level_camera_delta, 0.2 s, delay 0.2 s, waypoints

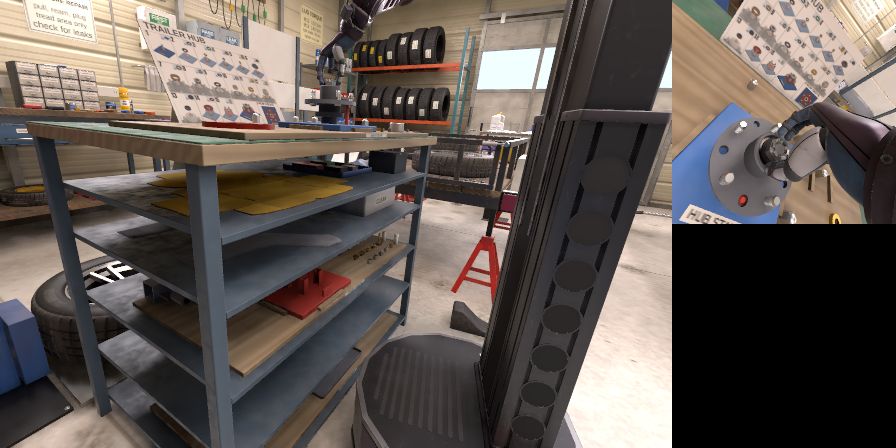R -20 -108 928, 0 100 0, -79 0 61, 40, tips 13 13 104, 19 65 105, 6 66 105, -8 34 55, -18 33 50. Base. Camera 891, 2 30 95, 100 -5 0

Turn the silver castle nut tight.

R501501501500405500501t500500500i500500500m500500500r500500500l500500500 B500500500
